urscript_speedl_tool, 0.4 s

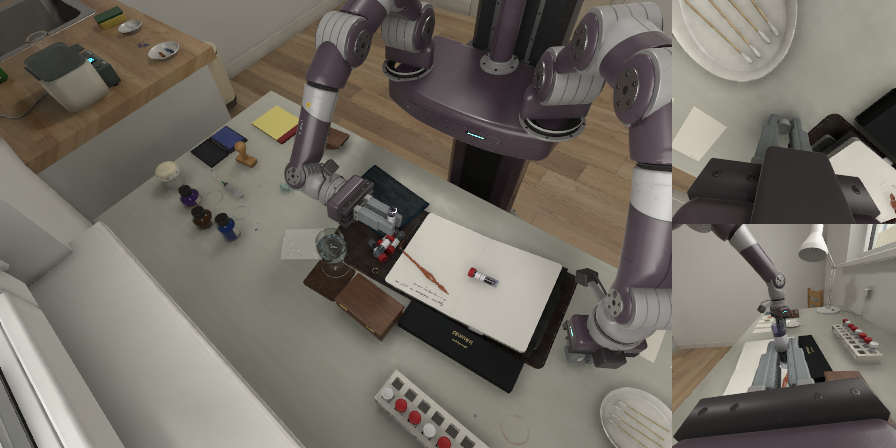R 24 605 422, 79 5 -62, -61 -8 -79, 15. L 338 749 206, 0 100 0, -99 0 12, 19. Camera 768, -11 81 58, 99 14 0

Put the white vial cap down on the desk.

speedl(in_tool([0.006, 0.034, -0.005, -0.01, 0.04, 0.10]), a=5) # right
rq_move(255) # right
speedl(in_tool([0.001, -0.001, 0.001, 0.00, 0.00, 0.00]), a=5) # left
rq_move(254) # left
